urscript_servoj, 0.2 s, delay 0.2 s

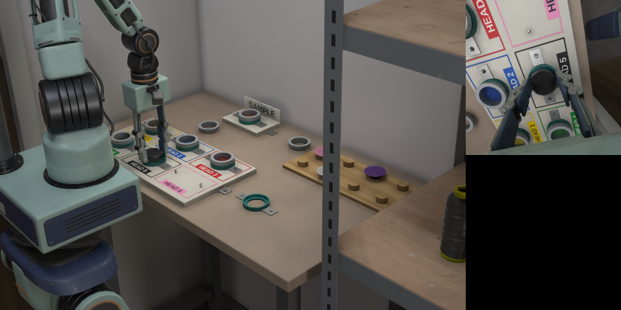R joints -71 28 -42 135 39 28 86, 309 183 47, 1 0 -100, -100 -2 -1, 48. Torso joints 399. Base. Camera -537 -1224 876, 54 70 -47, 77 -63 -5
servoj([-1.2381, 0.4845, -0.7251, 2.3648, 0.6871, 0.4972, 1.4969])
rq_move(166)
set_torso([0.399])
set_base([0.000, 0.000, 0.0000])

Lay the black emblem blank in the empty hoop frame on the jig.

servoj([-1.2367, 0.4851, -0.7236, 2.3650, 0.6888, 0.4958, 1.4955])
rq_move(153)
